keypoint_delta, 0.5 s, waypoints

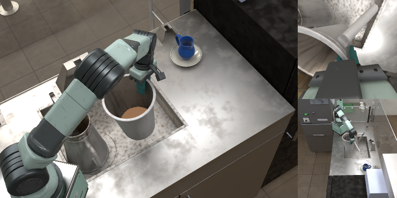R -109 1172 833, -8 99 -12, 61 14 78, 17. Camera 1385, -6 83 56, 100 8 0

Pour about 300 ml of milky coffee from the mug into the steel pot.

R498481446521507538509498504
